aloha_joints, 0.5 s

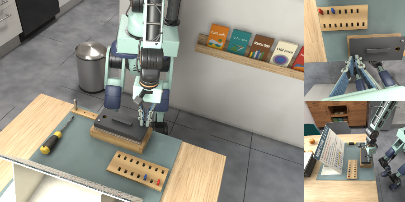R joints -4 32 0 120 1 28 11, 444 29 102, 0 1 -100, -13 -99 -1, 7. Torso joints 361. Base. Camera 1155 -16 864, -73 6 -68, 0 100 9
[-0.069, 0.555, -0.002, 2.092, 0.013, 0.493, 0.188, 0.05, 0.361, 0.000, 0.000, 0.000]

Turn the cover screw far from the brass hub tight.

[-0.323, 0.578, -0.301, 2.092, 0.343, 0.512, 1.082, 0.00, 0.361, 0.000, 0.000, 0.000]
